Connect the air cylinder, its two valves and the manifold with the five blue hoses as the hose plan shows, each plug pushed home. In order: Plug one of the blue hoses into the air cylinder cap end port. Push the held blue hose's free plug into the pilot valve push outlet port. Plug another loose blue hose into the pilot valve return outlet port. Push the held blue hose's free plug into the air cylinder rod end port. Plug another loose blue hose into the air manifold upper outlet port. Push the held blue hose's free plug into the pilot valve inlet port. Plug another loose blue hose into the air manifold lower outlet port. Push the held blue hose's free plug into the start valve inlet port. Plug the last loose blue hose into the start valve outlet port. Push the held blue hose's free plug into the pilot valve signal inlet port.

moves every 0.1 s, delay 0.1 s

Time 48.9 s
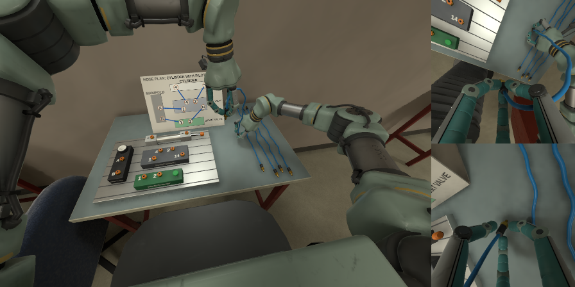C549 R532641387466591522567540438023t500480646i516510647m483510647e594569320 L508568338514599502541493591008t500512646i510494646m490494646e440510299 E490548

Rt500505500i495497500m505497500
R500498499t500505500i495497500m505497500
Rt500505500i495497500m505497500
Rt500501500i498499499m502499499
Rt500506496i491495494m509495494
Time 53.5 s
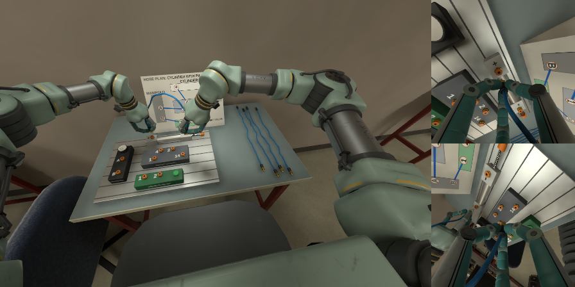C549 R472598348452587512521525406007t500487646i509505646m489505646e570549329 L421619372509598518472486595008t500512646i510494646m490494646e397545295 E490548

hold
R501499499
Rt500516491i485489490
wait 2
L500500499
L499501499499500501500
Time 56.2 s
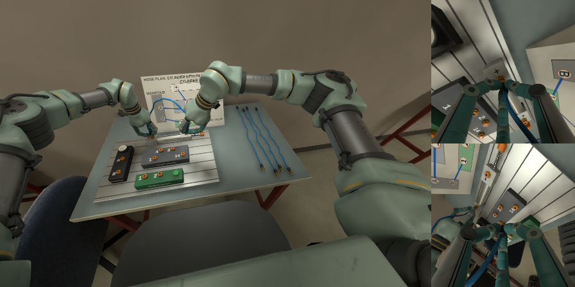C549 R473598348452587512521525406007t500487646i509505646m490505646e570550329 L419627373506599514472488595007t500512646i510495645m490494645e400550298 E490548

hold
hold
hold
hold
L501504498
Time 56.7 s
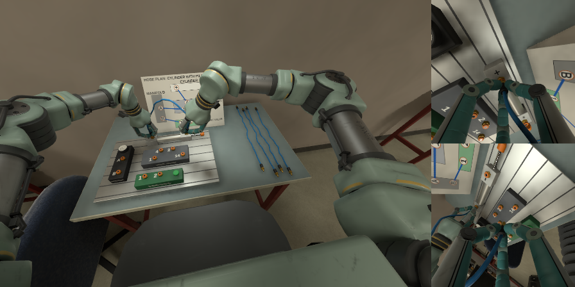C549 R473598349452587512521525406007t500487646i509505646m489505646e570550330 L419628374506599514472488595007t500512646i510495645m490494645e400551299 E490548

L501499498
L501498499
hold
L501498498
hold
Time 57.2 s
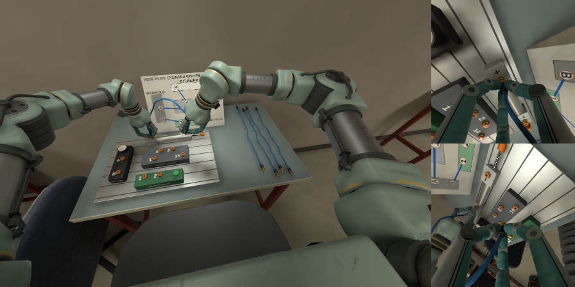C549 R473598348452587512521525406007t500487646i509505646m489505646e571550329 L419627373506599513472489595007t500512646i510494646m490494645e400551298 E490548

Rt499517490i486490490m517487488
hold
hold
L501497499
hold
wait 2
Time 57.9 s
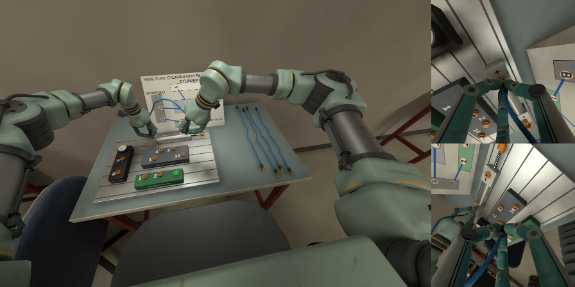C549 R473598348452587512521525406007t500487646i509505646m489505646e571550329 L419627373506599513472489595007t500512646i510494646m490494645e400550298 E490548

hold
hold
L501497498
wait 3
L501496499
L501495499
hold
hold
L501495498
Li481511487
hold
hold
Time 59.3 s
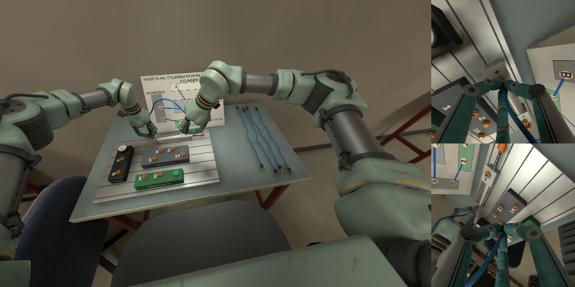C549 R473598348452587512521525406007t500487646i509505646m489505646e571550328 L419627372506599513473489595008t500512646i510494646m490494646e400550297 E490548

hold
L501497498t500490495i486508492m513508492
Lt500497499i496502498m504503498
L498493496t500501500i501500500m499500500
Rt499517491i487489491m517488488 L495486492t500502500i502499500m498499500
L488474485t500503499i503498499m498498499
R500499499500501500500 L481466478t500504499i504497500m497498499
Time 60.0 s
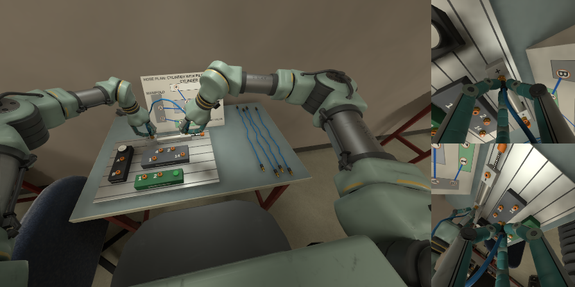C549 R473598348452587512521525406007t500487646i509505646m489505646e571550329 L418624372506599514473488595013t500515647i512494646m487492647e399549296 E490548

R495498498498504500500 L474459472501500499500t500512500i511493500m489494500e471471475
R490498498496508499500 L470458468502501496500t500514501i512493501m488494501
R484497498493513497500 L469463467506503492500m490495501
R479497498491516496500 L470471468509504487500
R476497498490519496500 L472478470511505484500i503499500
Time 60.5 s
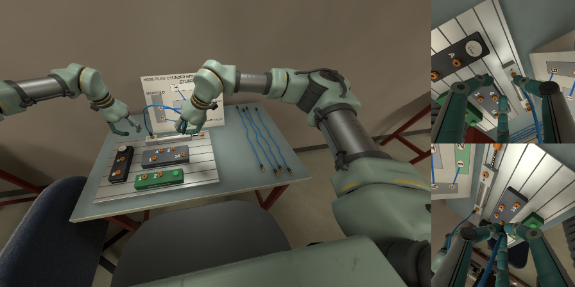C549 R469598348455588512511520403007t500487646i509505646m489505646e567549329 L407609360512598518473485595041t500529647i524486647m475486647e384538284 E490548

R475497498489520496500 L473481471512505483500
R476496498489520496500 L474481472512506483500
R477496498489520496500 L475481472512506483500
R477496498489520496500 L475481472512506483500
R477497498489520496500t499517490 L475482472513505483500
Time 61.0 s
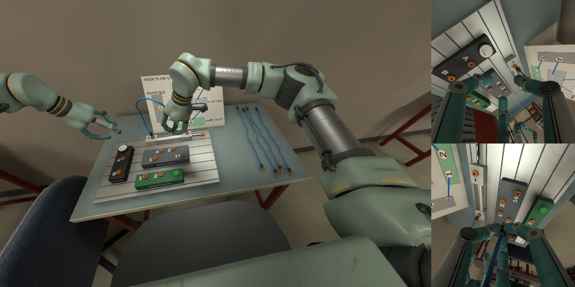C549 R459597348464593509483503401007t500487646i509505646m489505646e552546330 L396601349537587533476475594044t500530647i526485647m474485647e367543261 E490548

R476497498489519496500 L475482473513505483500
R476497498489519497500 L475483473512505483500
R476496498489520497500 L479484477511505485500
R477496499489520496500 L484487481509504488500
R477496499489520496500 L491491489
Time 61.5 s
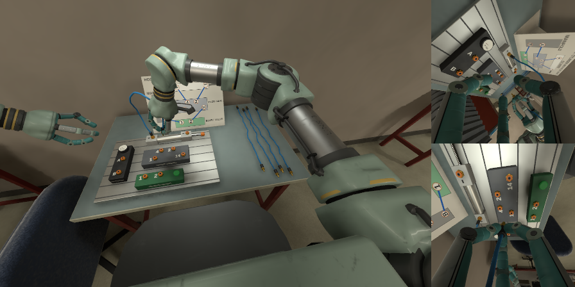C549 R449597347471596503455489411007t500487646i509505646m489505646e536545328 L387593338558568544476464590044t500530647i526485647m474485647e360550243 E490548

R477497499489520496500
R478499498489520497500 L500497498
R480503498489520496500
R485513498489519496500
R490525499490519496500
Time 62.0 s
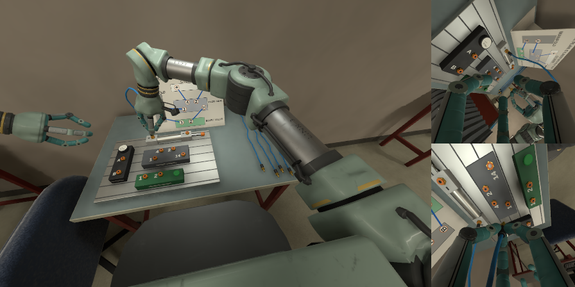C549 R439597347477597494430479431007t500487646i509505646m489505646e519544323 L385592337562565545475462589044t500530647i526485647m474485647e359552240 E490548

R495535501491517497500
R498540505492515498500
R499538510495510499500
R499533512
R500525512
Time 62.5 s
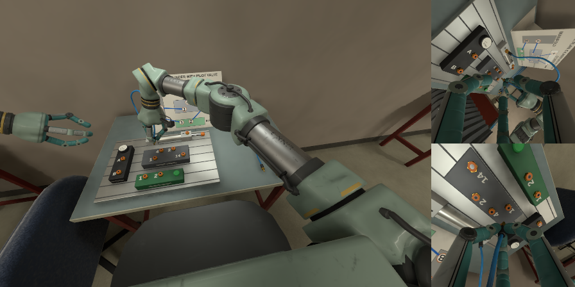C549 R436612349479597486416475451007t500487646i509505646m489505646e509553319 L385592337562565545475462589044t500530647i526485647m474485647e359552240 E490548

R500518509
R501510504
R502504500
hold
hold
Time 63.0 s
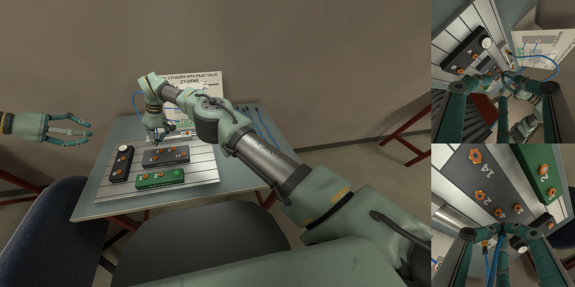C549 R435619353479597486416475451007t500487646i510505646m489505646e501558313 L385592337562565545475462589044t500530647i526485647m474485647e359552240 E490548

Rt499517490i487490492
hold
hold
hold
hold
R504499496501500498500
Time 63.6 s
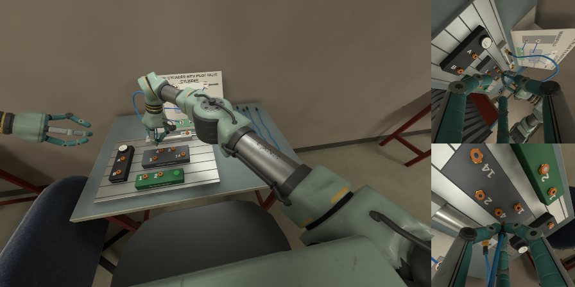C549 R435619353479597487416475451007t500487645i510505646m489505646e500558313 L385592337562565545475462589044t500530647i526485647m474485647e359552240 E490548

R505501494504500495500
R505502493506500492500
R506503492508500491500
R506503492508499491500
R506504493509499492500
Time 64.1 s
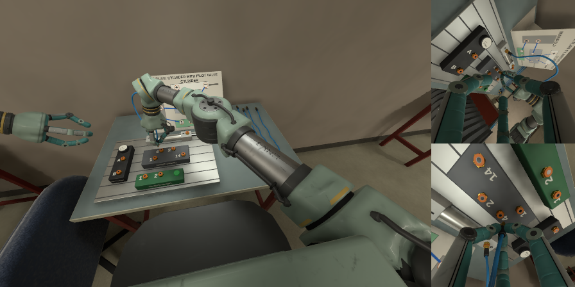C549 R436620352486599492415484450007t500487645i510505646m490505646e500557313 L385592337562565545475462589044t500530647i526485647m474485647e359552240 E490548

R506503493508499492500
R506503494508500492500
R504504495506500493500
R502505496504500495500
R501505497e489510492
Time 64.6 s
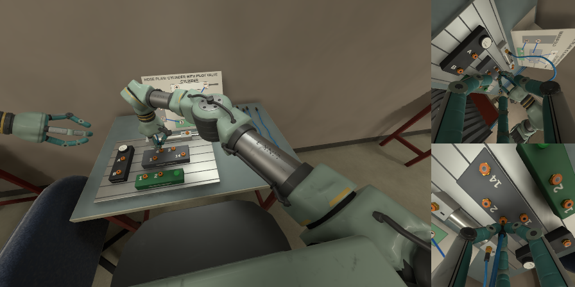C549 R438622351498600504414501449007t500487645i510505646m490505646e500556313 L385592337562565545475462589044t500530647i526485647m474485647e359552240 E490548

R501505498e493515493 Le500498504
R502505499e496518496
R503504499e496513495 Le500494504
R503506498e496510496
R503507498500500500500e496506496 Le499496504
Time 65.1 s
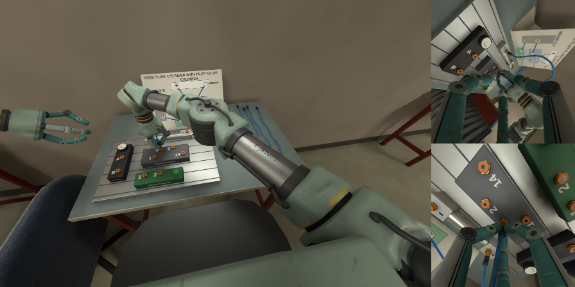C549 R437622351500600506414503449007t500488645i510505646m490505646e498558312 L385590337562565545475462589044t500530647i526485647m474485647e359549240 E490548

R503510498e496507495
R503511498t500514493i481490487m519490488e497508495
R503514498e496510494
R503516497e497512495
R502499498e497502496 L501498501
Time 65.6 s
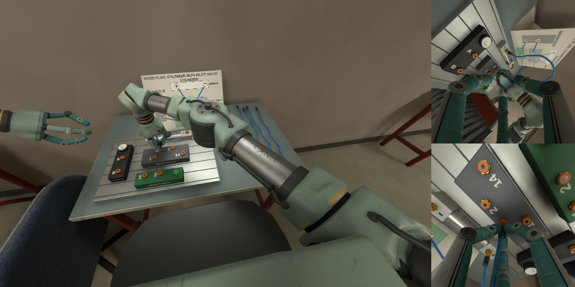C549 R437623352500600507414503449007t500488645i509505645m489506646e498560312 L385590337562565545475462589044t500530647i526485647m474485647e359549241 E490548

Re497501498 Le501500502
hold
R502500498500500500500
hold
hold
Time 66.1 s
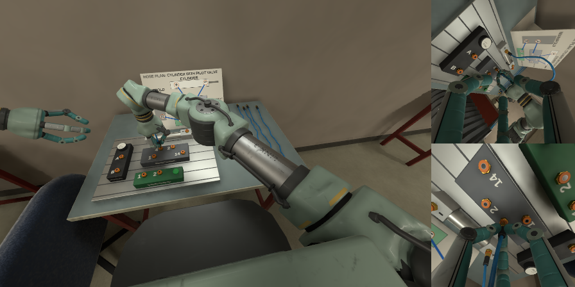C549 R437621351500600506414503449007t500488645i509505645m489506646e498558311 L385588337562565545475462589044t500530647i526485647m474485647e359548240 E490548

L501498498
R503498497
R502495497
R502493498
R502492498e495503495
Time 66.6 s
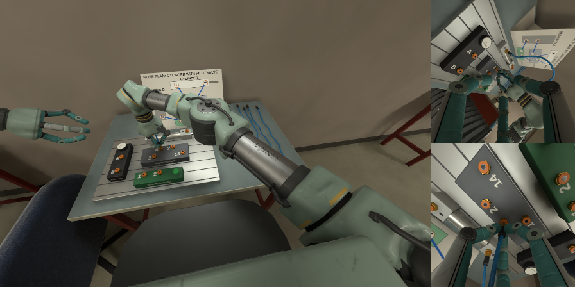C549 R437621351500600506414503449007t500488645i509505645m489506646e499558312 L385588337562565545475462589044t500530647i526485647m474485647e359548240 E490548

R502494498e495504495
Re496503497
hold
hold
hold
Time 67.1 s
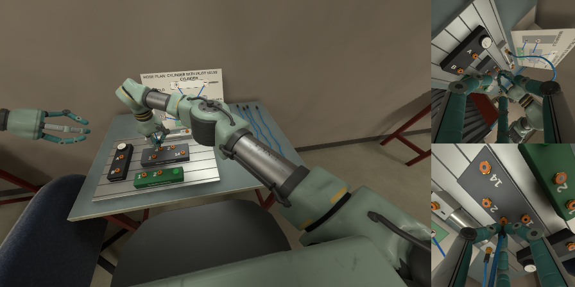C549 R437620351500600506414503449007t500488645i509505645m489506646e498558312 L385589337562565545475462589044t500530647i526485647m474485647e359548240 E490548

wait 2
R503498498
R504498497
R504497496
R504498497
R503498497
hold
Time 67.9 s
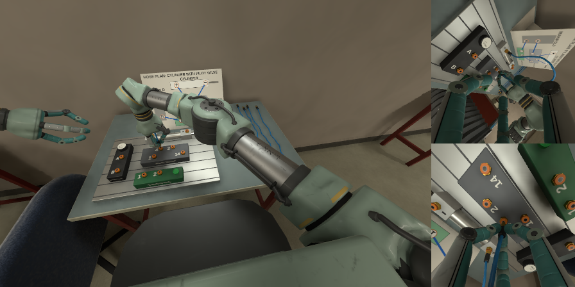C549 R437619351500600506414503449007t500488645i509505645m489506646e500558312 L385589337562565545475462589044t500530647i526485647m474485647e359548240 E490548

hold
hold
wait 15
Ri483489489m520489487
hold
hold
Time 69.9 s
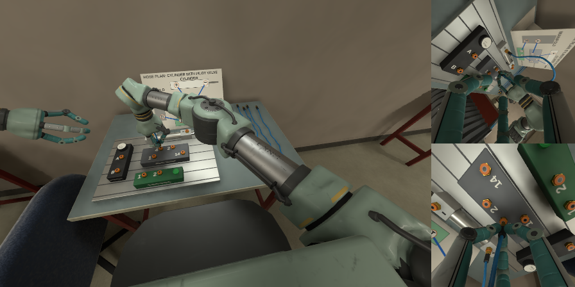C549 R437620351500600506414503449007t500488645i509505645m489506646e500558313 L385589337562565545475462589044t500530647i526485647m474485647e359548240 E490548

hold
hold
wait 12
R503498497 B501500500
R504498494 B503501500
R505499491 B507501500
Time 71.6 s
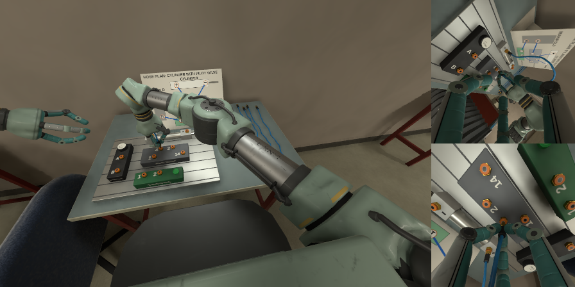C549 R437619351500600506414503449007t500488646i509505645m489506646e500558313 L385588337562565545475462589044t500530647i526485647m474485647e359548240 E490548

R506499489 B510501500
R506500488 B512502500
R506499487 B511502500
R505498487 B509501500
hold
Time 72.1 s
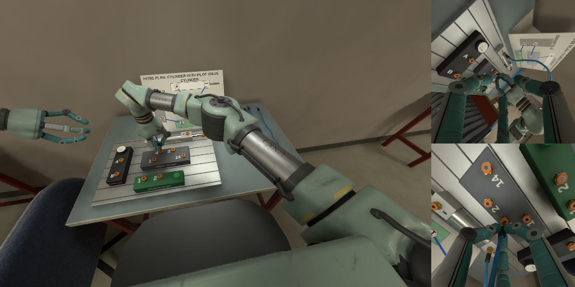C549 R439620346500600506414503449007t500488646i509505645m489506646e505559316 L385589337562565545475462589044t500530647i526485647m474485647e359548240 E490548

hold
R503498496
hold
hold
hold
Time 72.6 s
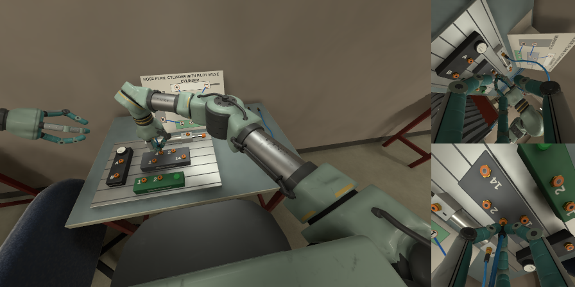C549 R440619345500600506414503449007t500488646i509505645m489506646e507559318 L385588337562565545475462589044t500530647i526485647m474485647e359548240 E490548

hold
R502498498
hold
hold
hold
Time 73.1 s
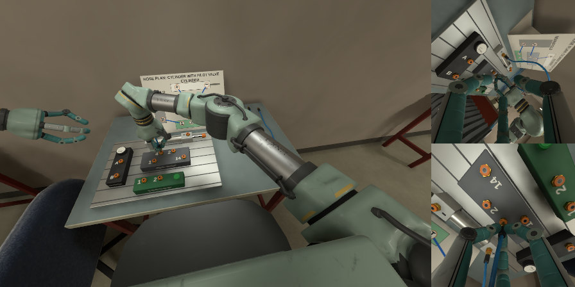C549 R440620344500600506414503449007t500488646i509505645m489506646e507559317 L385589337562565545475462589044t500530647i526485647m474485647e359548240 E490548

hold
R499495500
R497491502
R495488503
R495488504
R497491502
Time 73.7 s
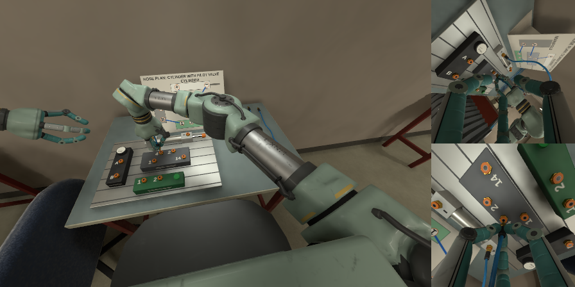C549 R438618345500600506414503449007t500487646i509505645m489506646e505557316 L385589337562565545475462589044t500530647i526485647m474485647e359548240 E490548

hold
hold
hold
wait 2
R501499499
R501499500
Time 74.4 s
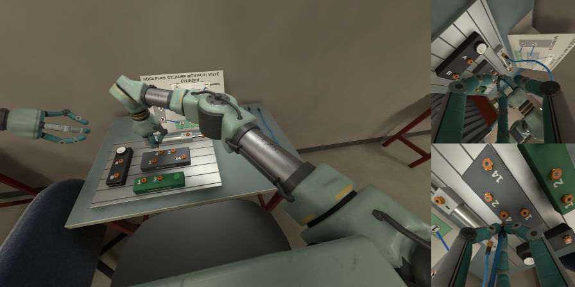C549 R437616346500600506414503449007t500487646i509505645m489506646e503556315 L385589337562565545475462589044t500530647i526485647m474485647e359548240 E490548

hold
hold
hold
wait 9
Rt500515492i482490488m519489488
hold
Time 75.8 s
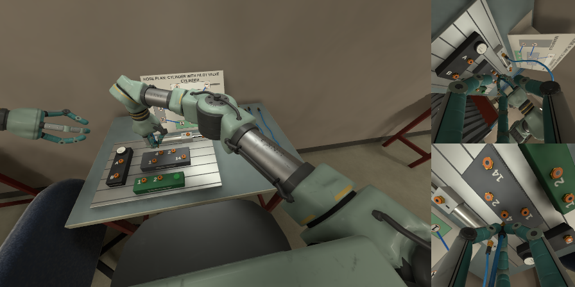C549 R437616347500600506414503449007t500487646i509505645m489506646e502556314 L385589337562565545475462589044t500530647i526485647m474485647e359548240 E490548

hold
hold
hold
hold
hold
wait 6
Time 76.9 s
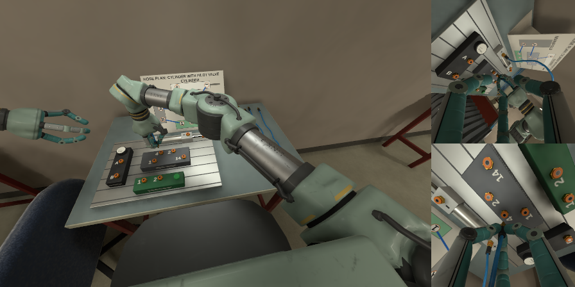C549 R437616347500600506414503449007t500488646i508506645m489506646e502556314 L385589337562565545475462589044t500530647i526485647m474485647e359548240 E490548

hold
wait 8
Ri483489488m520489487
R503499498500500501500
R504501497500500502500
R506503496501500502500
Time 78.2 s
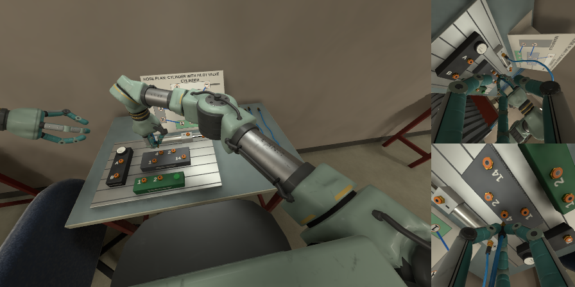C549 R437616347500600506414503449007t500488646i508506645m489506646e502556315 L385589337562565545475462589044t500530647i526485647m474485647e359548240 E490548

R506504496501500503500
R506504496
R506503496501500503500
R505503496
R506503496501500503500
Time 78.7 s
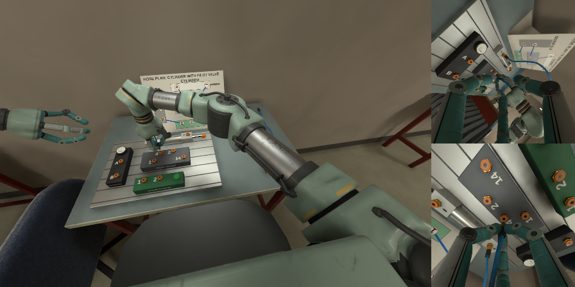C549 R439618345496600507414500449007t500488646i508506645m489506646e508558318 L385589337562565545475462589044t500530647i526485647m474485647e359548240 E490548

R505504496
R503504497
R501503499
R500502500i484488489m520490487
R500502500
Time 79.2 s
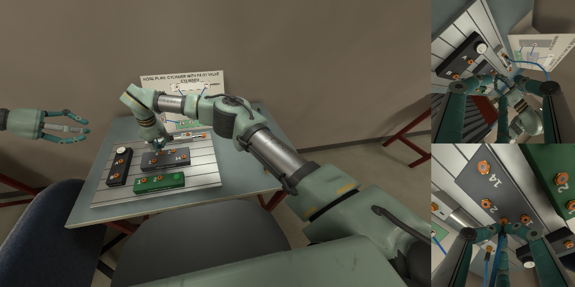C549 R439620345494599508414499449007t500488646i508506645m489506646e511561320 L385589337562565545475462589044t500530647i526485647m474485647e359548240 E490548

R500502499
R500503499
R500502500
R501503500
R501502499
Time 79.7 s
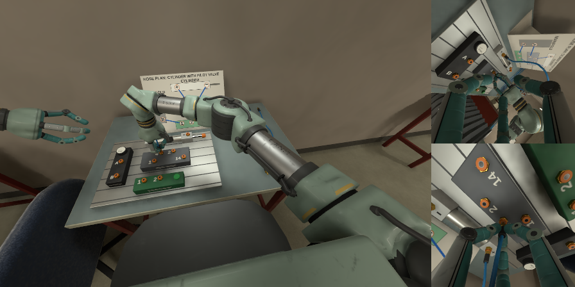C549 R439622345494599508414499449007t500488646i509505645m489506646e510562319 L385589337562565545475462589044t500530647i526485647m474485647e359548240 E490548

R502503499
R502504499
R502504499
R502505499
R501505499
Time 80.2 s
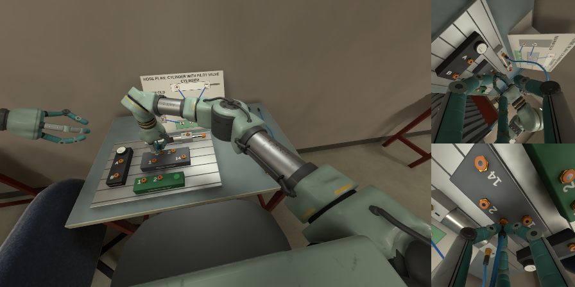C549 R439623345494599508414499449007t500488645i509505645m489506646e510563319 L385589337562565545475462589044t500530647i526485647m474485647e359548240 E490548

R501498499
hold
hold
hold
hold
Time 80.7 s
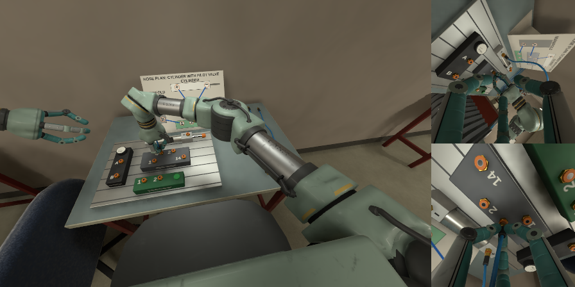C549 R439623345494600508414499449007t500488646i509505645m489506646e510562319 L385589337562565545475462589044t500530647i526485647m474485647e359548240 E490548

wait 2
R502500498
R502503498
R502505499
R502507499
R501509499
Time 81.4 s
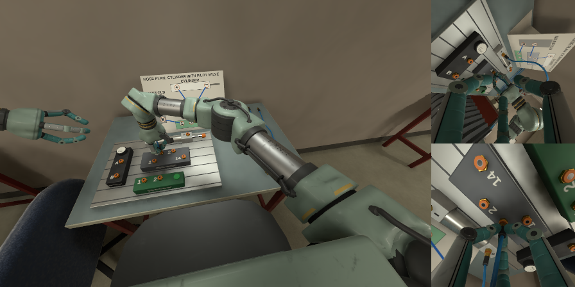C549 R439623346494599508414499449007t500488645i509505645m489506646e510563319 L385588337562565545475462589044t500530647i526485647m474485647e359548240 E490548

R501511499
R502512499
R502511499500499500500
R502511499
Rt500514493i482490489
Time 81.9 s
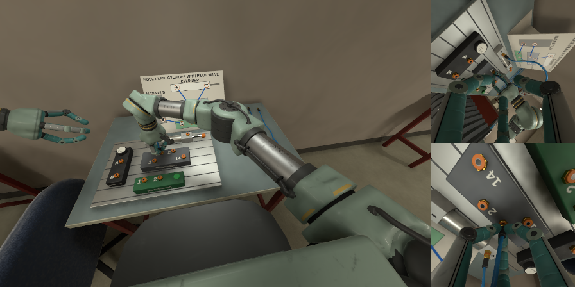C549 R438625346493599509414499448007t500488645i509505645m489506646e510564320 L384588337562565545475462589044t500530647i526485647m474485647e359548241 E490548

hold
hold
R501504499
R501498499
R501497499
hold
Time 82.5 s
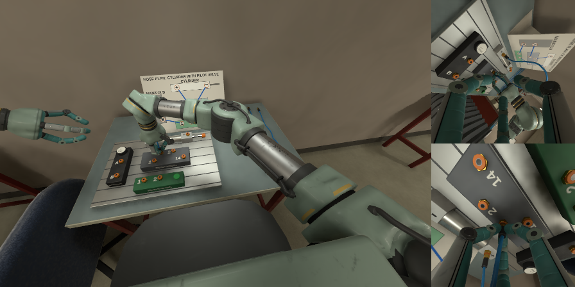C549 R439625346494599508415499448007t500488646i509505645m489506646e510564319 L384589337562565545475462589044t500530647i526485647m474485647e359548241 E490548

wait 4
R502498499
R502497499
hold
R501497499
hold
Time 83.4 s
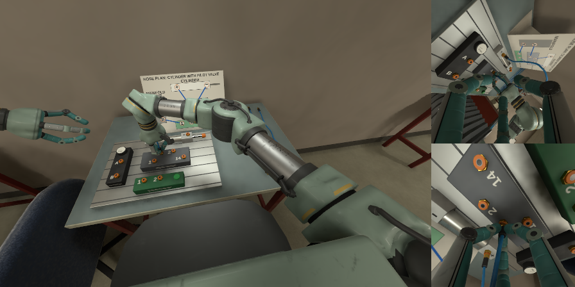C549 R439624345494599508415499448007t500488646i509505646m489506646e510563319 L385588337562565545475462589044t500530647i526485647m474485647e359548240 E490548

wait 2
R501498499t500507496i490494494m510494494
Rt500501500i499500500m501500500
R502492495t500499500i501501500m499501500
R502484489t500498500i502501500m498501500
R502472478t500497499i503502499m497502499
R502462468t500492499i509505500m494504499
R504457462502496501500t500485500i514508501m488508500
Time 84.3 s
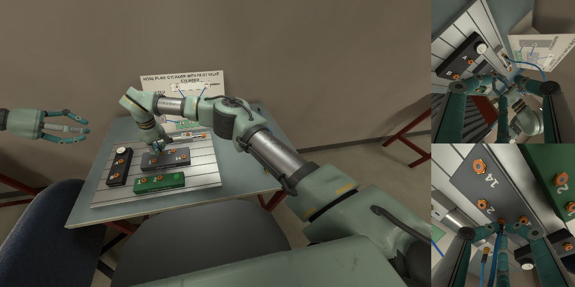C549 R439620342493599508415499448014t500484646i511507646m486507646e512561320 L385589337562565545475462589044t500530647i526485647m474485647e359548240 E490548

R506458463505492503500t500488501i513507501
R509469471507487504500
R511479481509484505500
R512488488510481506500
R512490491511480507500
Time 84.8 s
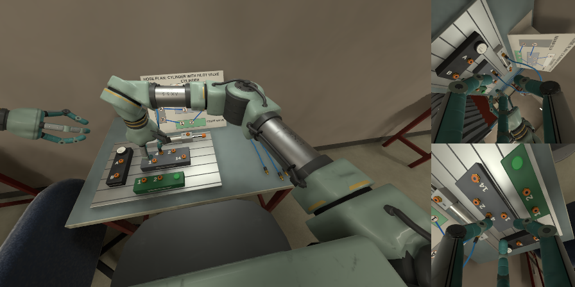C549 R441605330488598515422500437043t500470647i525515646m474515647e519552324 L385588337562565545475462589044t500530647i526485647m474485647e359548240 E490548

R512491491511480507500
R512490491511480507500
R512490491511480506500
R512490491511480506500
R512491491511480506500
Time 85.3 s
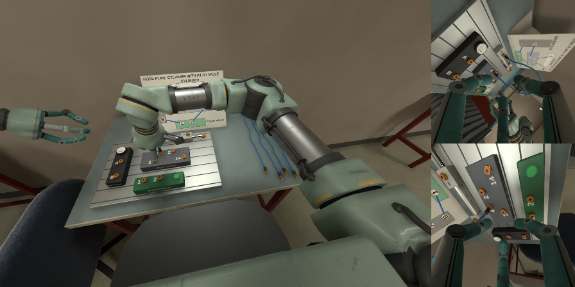C549 R445601326472593525443505418044t500470647i526515646m474515647e530551328 L385589337562565545475462589044t500530647i526485647m474485647e359548240 E490548

R512491491511480507500
R512491491511480507500
R512491492511480507500
R512491492511480507500
R512491492511480507500 L503498498
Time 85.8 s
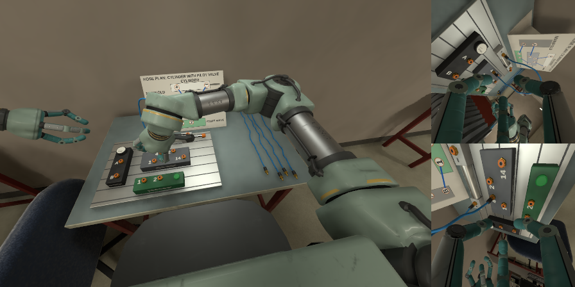C549 R449598323455584529469515406044t500470647i526515646m474515647e542552330 L385589337562565545475462589044t500530647i526485647m474485647e359548240 E490548

R512491492511480507500 L511499492500499501500
R513491493511481506500 L522500485
R521492499510482506500 L537502475499498502500
R531493506509485504500 L547503468498497502500
R544497519505492502500 L554503463498496503500
